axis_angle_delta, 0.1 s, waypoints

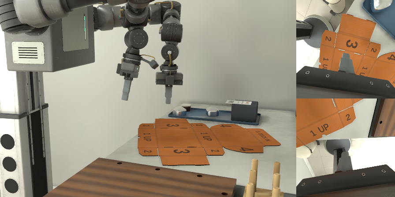R 331 -40 179, -16 -16 -97, 11 -98 14, 0. L 442 217 117, -4 0 -100, 96 27 -3, 0. Base. Camera 679 -1144 410, -23 95 -20, 97 23 0

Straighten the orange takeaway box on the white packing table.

right position: 3.0 0.6 -2.6; rotation: -0.08 -0.17 -0.98 23.6
left position: 0.9 -0.9 -0.7; rotation: 0.02 -0.89 -0.45 2.0; gripper: 0.0
base: 0.1 0.0 0.0
